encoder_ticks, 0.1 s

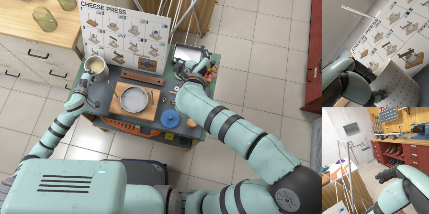R joints -8 147 31 129 -135 60 -15, 497 -216 447, 75 45 -49, 48 -87 -7, 81, tips 13 -10 103, 18 89 104, 3 90 105. L joints 17 29 -24 103 -8 -44 63, 569 203 81, 62 -4 -78, -78 5 -62, 3, tips 13 -29 104, 17 -44 104, 3 -44 104. Torso joints 259. Base. Camera 132 -151 1069, 29 2 -96, 6 -100 0
1961,3718,2398,3519,515,2730,1875,81,13,-10,103,18,89,104,3,90,105,2246,2377,1778,3225,1962,1549,2764,3,13,-29,104,17,-44,104,3,-44,104,259,0,0,2048

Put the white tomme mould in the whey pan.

1961,3718,2398,3519,516,2730,1875,81,13,-10,103,18,89,104,3,90,105,2244,2375,1779,3224,1955,1554,2765,0,15,-43,99,17,-35,101,4,-41,102,259,0,0,2048
